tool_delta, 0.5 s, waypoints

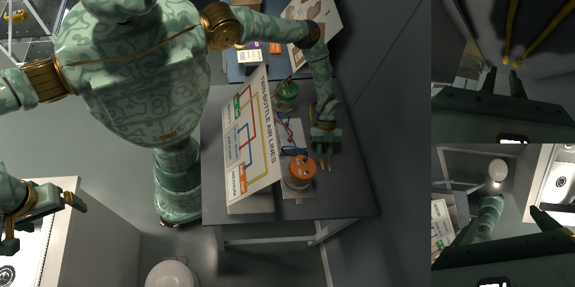R -391 638 155, 0 100 0, -93 0 -36, 110. L 376 1055 474, -3 66 -75, 100 -1 -5, 28. Base. Camera 1959, -4 89 46, 100 5 0

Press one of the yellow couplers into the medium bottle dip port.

R500500500 L523501519499500499472 B500500500
